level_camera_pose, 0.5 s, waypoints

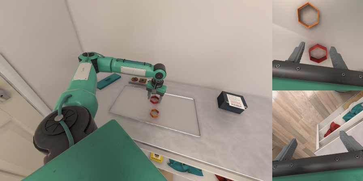R 577 282 -162, 0 100 0, -67 0 74, 110. L 120 481 466, 0 100 0, -86 0 51, 64. Base. Head 48 41. Camera 548, 0 65 76, 100 0 0
R644571210500600500433500574110 L530620367500600500414500551064 B500500500 E500500

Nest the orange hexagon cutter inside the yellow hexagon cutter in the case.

L529623348500600499409500542064
